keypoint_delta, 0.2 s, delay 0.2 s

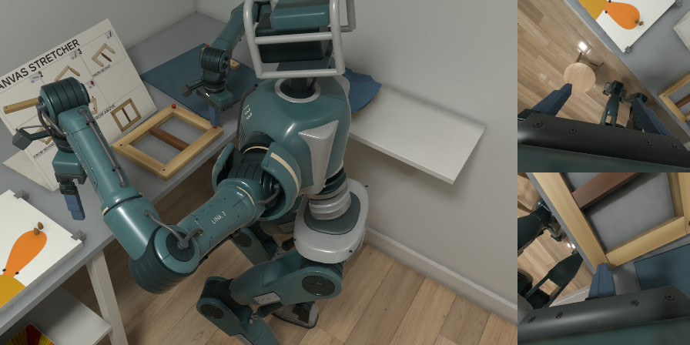R -75 923 1137, 1 100 1, -65 0 76, 0. L -281 700 641, 0 100 0, 6 0 100, 110. Base. Camera 1772, 4 70 71, 100 -6 0

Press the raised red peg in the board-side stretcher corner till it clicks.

R500514500503500496497500503 L500500500 B500500500
